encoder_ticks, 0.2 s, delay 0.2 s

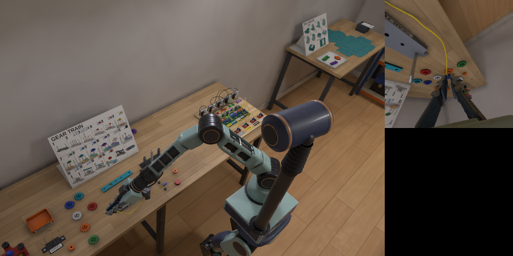R joints -43 47 10 98 116 8 44, 420 570 116, 23 62 -75, -94 35 1, 11. Torso joints 394. Base. Camera -278 822 1384, 49 -51 -71, -64 -76 9
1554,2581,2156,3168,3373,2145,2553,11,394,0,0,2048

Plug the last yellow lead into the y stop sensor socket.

1887,2607,2573,3197,3317,1890,2388,0,394,0,0,2048
